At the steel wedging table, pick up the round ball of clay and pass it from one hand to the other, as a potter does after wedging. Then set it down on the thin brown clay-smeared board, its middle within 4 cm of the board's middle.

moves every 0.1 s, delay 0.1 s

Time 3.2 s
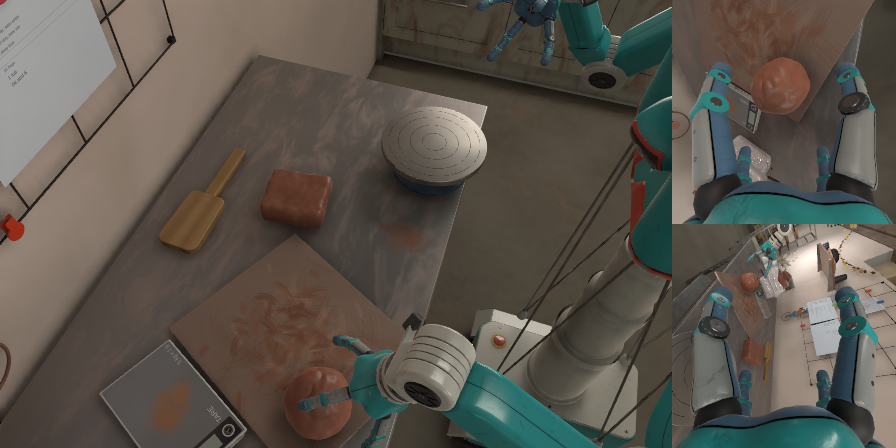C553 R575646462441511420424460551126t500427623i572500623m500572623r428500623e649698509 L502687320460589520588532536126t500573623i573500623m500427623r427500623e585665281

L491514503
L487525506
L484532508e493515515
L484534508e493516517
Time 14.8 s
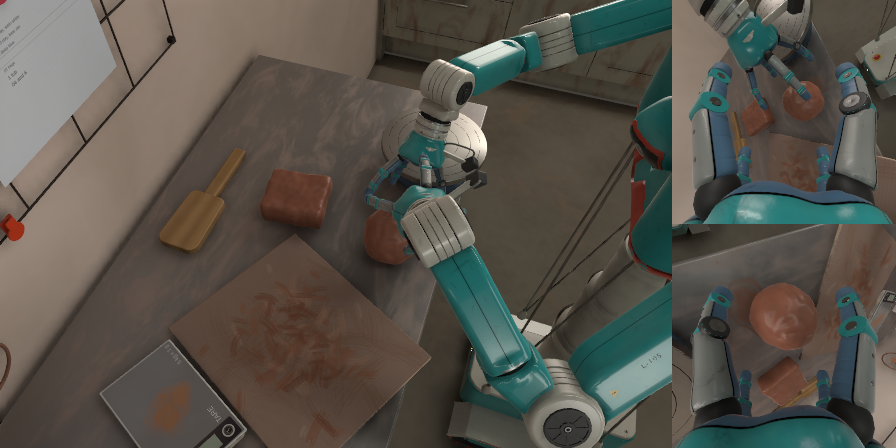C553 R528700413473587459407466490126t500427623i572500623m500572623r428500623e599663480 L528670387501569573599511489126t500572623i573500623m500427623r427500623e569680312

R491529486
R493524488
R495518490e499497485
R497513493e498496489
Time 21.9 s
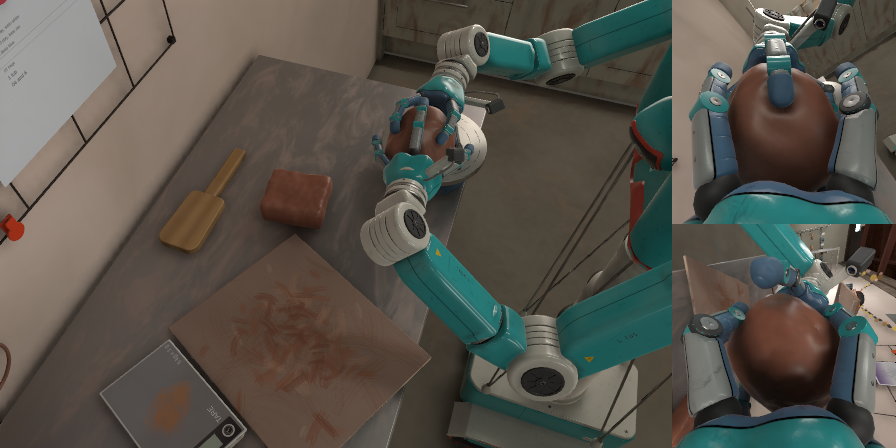C553 R530658406460519411423440522092t500446622i549500623m500551623r445500623e609677487 L531657407527519594596489475126t500572623i573500623m500427623r427500623e570689332

hold
Lt500492500i492500500m500508500r508500500
Lt500488500i488500500m500513500r512500500
Lt500489500i488500500m500512500r512500500
Lt500491500i489500500m500511500r511500500
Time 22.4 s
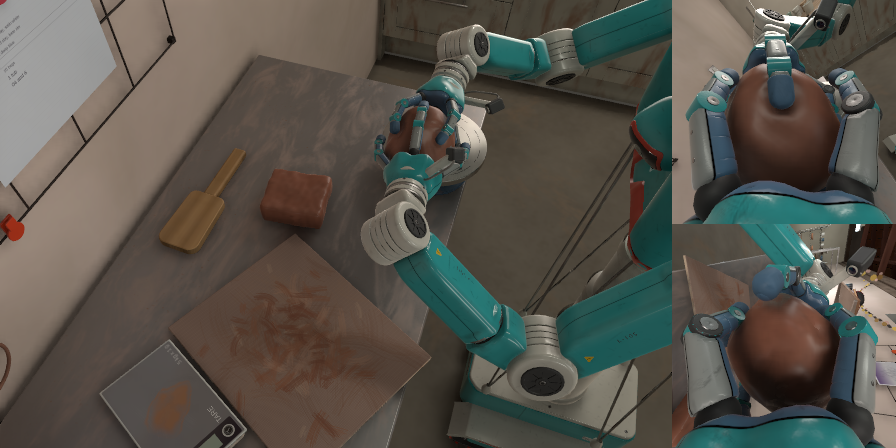C553 R530658406460520411423440521092t500446622i549500623m500551623r445500623e609677487 L531657408527519594596489475113t500563623i565500623m500437623r437500624e570689332

Lt500494500i487500500m500512500r511500500
Lt500495500i499500501m500511500r512500500
Lt500495500i499500501m500501500r500500501
Lt500493500
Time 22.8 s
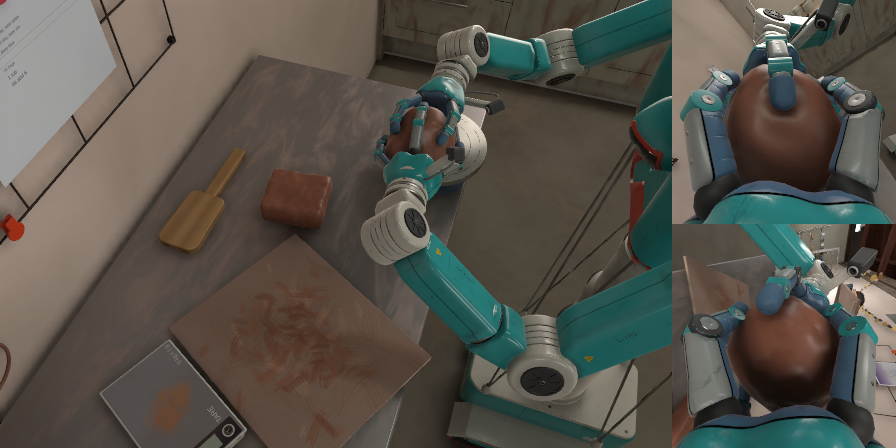C553 R530658406460519411423440522092t500446622i549500623m500551623r445500623e609677487 L531657408527519594596489475101t500556623i565500622m500442623r440500623e570689332

Lt500492500r500500501
Lt500491501i478500503m500521501r522500501
Lt500475498i455500497m500544493r545500494
Lt500460492i436500485m500561480r562500481
Lt500460491i437500484m500559479r560500480
Lt500461490i439500482m500557478r558500479
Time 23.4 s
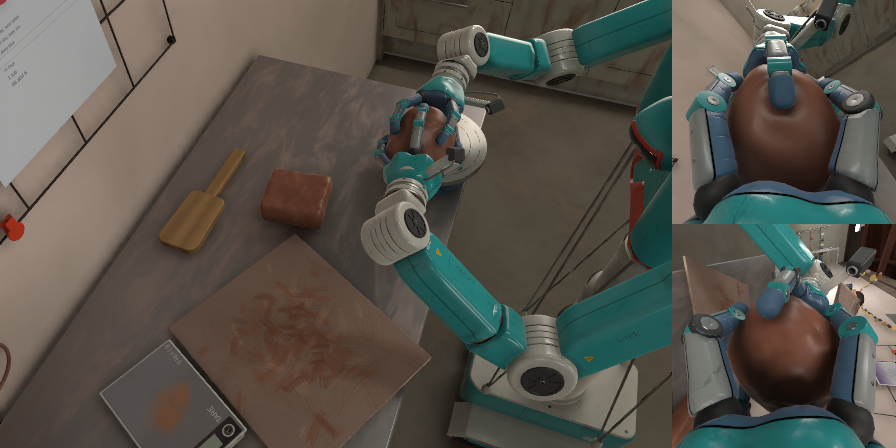C553 R530658406460519411423440522091t500446622i549500623m500550623r445500623e609677487 L531657408527519595596489475092t500553624i560500624m500447623r445500624e570689333

Ri452500483m500450482r553500483 L502499499499500500500t500461489i440500480r557500478
Rt500536493m500451482r552500483 Lt500461489i440500480m500556477
Ri453500484m500452483r551500484 Lt500460488i440500479m500557476r557500477
R502498500t500533495i456500487m500455486r549500487 Li440500478
R502498501t500517502i475500499m500474499r530500499 Lt500460487m500557475r557500476
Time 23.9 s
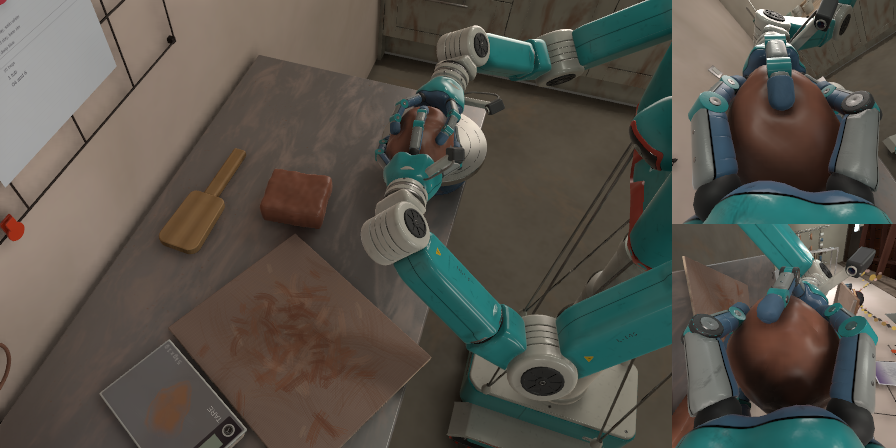C553 R530658406459519411423440522090t500446622i549500623m500550623r445500623e609677487 L531657408527519594596489475088t500550623i557500624m500449623r448500623e570689333

Rt500493504i507500504m500506504r498500504 Lt500460488m500557476
Rt500484501i522500500m500522500r483500500 Lt500462489i443500480m500555478r555500479
Rt500485499i523500498m500523498r483500498 Lt500464490i445500482m500553480r553500481
Rt500486496i518500496m500518496r483500495 L502495500t500466491i447500484m500551482r550500483
